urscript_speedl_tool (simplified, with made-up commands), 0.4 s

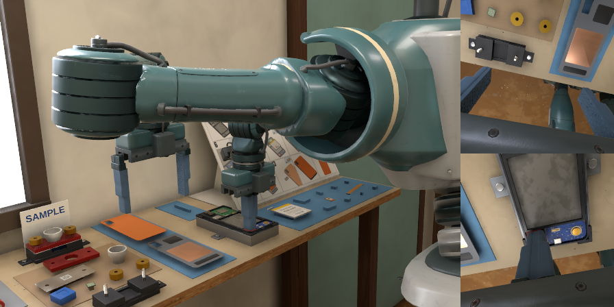R 25 377 957, -1 100 0, 73 1 69, 0. L -137 261 802, 0 100 0, 72 0 69, 110. Base. Camera 415, -1 23 97, 100 4 0

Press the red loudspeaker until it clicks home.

right: speedl(in_tool([0.002, 0.015, -0.043, -0.01, -0.01, 0.06]), a=5)
right: rq_move(255)
left: speedl(in_tool([0.000, 0.000, 0.000, 0.00, 0.00, 0.00]), a=5)
left: rq_move(0)
set_base([0.000, 0.000, 0.000])
